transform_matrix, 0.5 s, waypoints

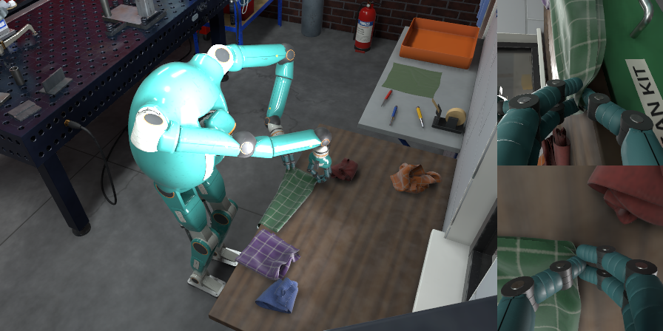R 499 145 802, 1 7 -100, 100 -4 1, 0, tips 0 -3 141, 12 5 144, -12 5 144. L 363 171 794, 64 -71 -31, -21 22 -95, 0, tips 0 6 147, 12 -6 148, -12 -6 147. Base. Camera 805 -1054 2078, -33 63 -70, 90 42 -4
right matrix: 0.035 0.999 0.008 0.499 0.997 -0.035 0.071 0.145 0.071 0.005 -0.997 0.802; gripper: 0.000; thumb: 0.000 -0.003 0.141; index: 0.012 0.005 0.144; middle: -0.012 0.005 0.144
left matrix: -0.740 -0.210 0.639 0.363 -0.672 0.222 -0.706 0.171 0.006 -0.952 -0.306 0.794; gripper: 0.000; thumb: 0.000 0.006 0.147; index: 0.012 -0.006 0.148; middle: -0.012 -0.006 0.147
base: 0.000 0.000 0.000

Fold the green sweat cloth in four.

right matrix: 0.030 1.000 0.007 0.499 0.997 -0.031 0.076 0.145 0.076 0.005 -0.997 0.804; thumb: 0.000 0.011 0.133; index: 0.012 -0.008 0.138; middle: -0.012 -0.008 0.138
left matrix: -0.743 -0.209 0.636 0.362 -0.669 0.232 -0.706 0.170 0.000 -0.950 -0.312 0.794; thumb: 0.000 -0.009 0.140; index: 0.012 0.007 0.142; middle: -0.012 0.004 0.143
